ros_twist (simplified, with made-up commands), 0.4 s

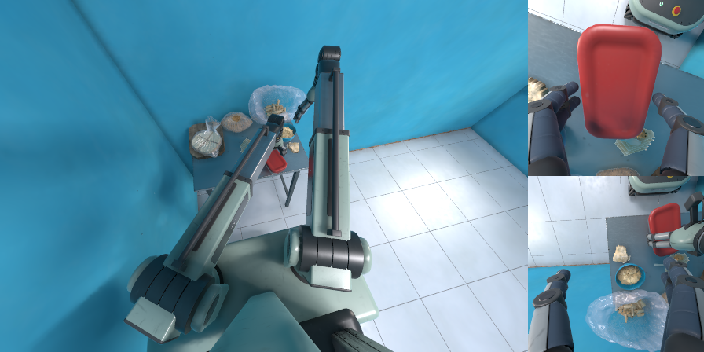R 594 -373 1015, 0 0 -100, 0 100 0, 126, tips 0 -75 146, 12 74 147, -12 74 147. L 565 -195 798, 0 0 -100, -27 96 0, 105, tips 0 62 146, 12 -60 147, -12 -60 147. Camera 26 -17 1562, 49 -12 -86, -23 -97 0

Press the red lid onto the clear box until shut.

right_twist: {linear: {x: 0.000, y: 0.000, z: 0.000}, angular: {x: 0.00, y: 0.00, z: 0.00}}
right_gripper: {position: 0.126}
right_thumb: {thumb_x: 0.000, thumb_y: 0.000, thumb_z: 0.000}
right_index: {index_x: 0.000, index_y: 0.000, index_z: 0.000}
right_middle: {middle_x: 0.000, middle_y: 0.000, middle_z: 0.000}
left_twist: {linear: {x: 0.001, y: 0.001, z: 0.038}, angular: {x: 0.00, y: 0.00, z: 0.00}}
left_gripper: {position: 0.081}
left_thumb: {thumb_x: 0.000, thumb_y: -0.031, thumb_z: -0.001}
left_index: {index_x: 0.000, index_y: 0.031, index_z: 0.000}
left_middle: {middle_x: 0.000, middle_y: 0.029, middle_z: 0.000}
